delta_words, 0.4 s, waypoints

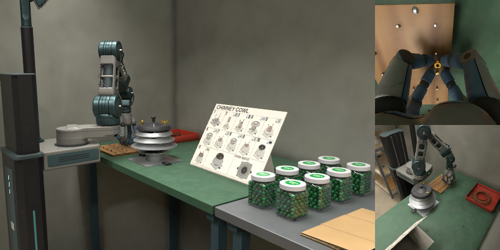R -331 402 2059, 0 100 0, 98 0 -17, 24, tips 0 -21 157, 21 0 156, 0 22 156, -21 0 156. Base. Camera 437, 0 15 99, 100 1 0

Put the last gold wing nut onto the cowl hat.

R down 6 tipaway 0 close 9t500505501i496500501m500496501r504500501 B500500499
